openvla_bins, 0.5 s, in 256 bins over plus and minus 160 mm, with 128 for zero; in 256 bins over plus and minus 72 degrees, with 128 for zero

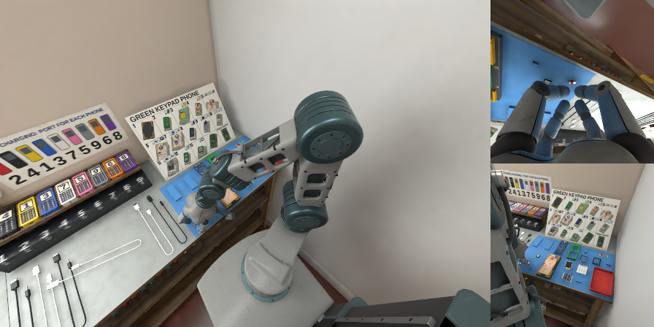R -184 200 652, -40 58 71, -81 15 -57, 19, tips 0 -19 158, 19 0 157, 0 19 158, -19 0 157. Base. Camera 666, 0 -65 -76

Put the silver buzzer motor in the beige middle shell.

128 136 136 128 127 127 30 128 128 128 128 128 128 128 128 128 128 128 128 128 128 128
